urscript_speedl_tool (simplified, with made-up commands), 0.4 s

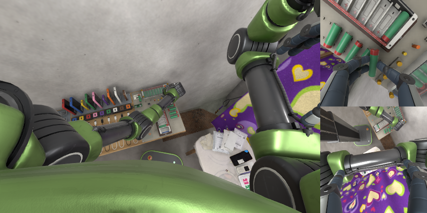R 243 192 138, 0 100 0, 17 0 99, 126, tips 0 -75 146, 12 74 147, -12 74 147. L 59 917 450, 3 100 -6, -75 6 66, 13, tips 0 14 145, 12 -15 146, -12 -16 146. Base. Head 10 66. Camera 1814, 0 91 41, 100 0 0

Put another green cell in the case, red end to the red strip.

right: speedl(in_tool([-0.001, 0.001, 0.000, 0.00, 0.00, 0.00]), a=5)
right: rq_move(0)
right: set_thumb([0.000, 0.000, 0.000])
right: set_index([0.000, 0.000, 0.000])
right: set_middle([0.000, 0.000, 0.000])
left: speedl(in_tool([0.074, 0.021, -0.013, -0.08, -0.27, -2.09]), a=5)
left: rq_move(255)
left: set_thumb([0.000, 0.000, 0.000])
left: set_index([0.000, 0.000, 0.000])
left: set_middle([0.000, 0.000, 0.000])
set_base([0.000, 0.000, 0.000])
set_head([0.00, 0.00])
